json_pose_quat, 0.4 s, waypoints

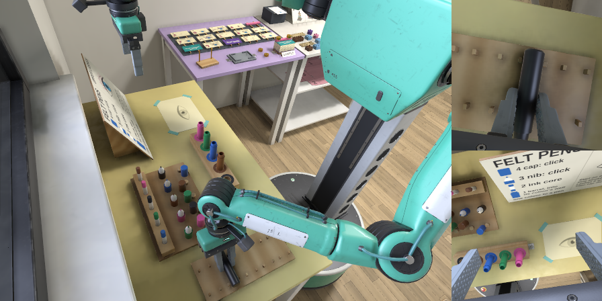R 635 -355 343, 0 0 -100, -8 -100 0, 110. L 618 139 27, 2 34 -94, 100 -8 -1, 22. Base. Camera 812 344 733, -41 -55 -72, -85 53 8
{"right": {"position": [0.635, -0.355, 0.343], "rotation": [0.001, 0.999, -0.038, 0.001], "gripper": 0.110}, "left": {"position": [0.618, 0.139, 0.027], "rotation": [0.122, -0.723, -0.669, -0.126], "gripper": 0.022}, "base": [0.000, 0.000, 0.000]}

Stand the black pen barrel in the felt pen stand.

{"left": {"position": [0.606, 0.123, 0.069], "rotation": [0.050, -0.711, -0.697, -0.076], "gripper": 0.000}}
